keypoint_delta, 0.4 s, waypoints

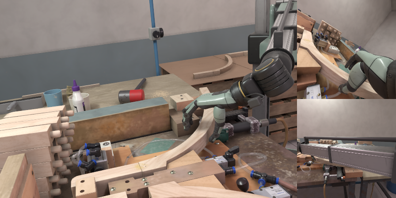R 101 349 726, -34 93 11, -81 -36 46, 58, tips 15 9 124, 21 80 125, 4 83 125, -12 83 121. Camera 416, -3 32 95, 99 10 0

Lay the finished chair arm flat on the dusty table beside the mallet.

R500517500490495505512505493t500506500i500493500m500492500r500492500
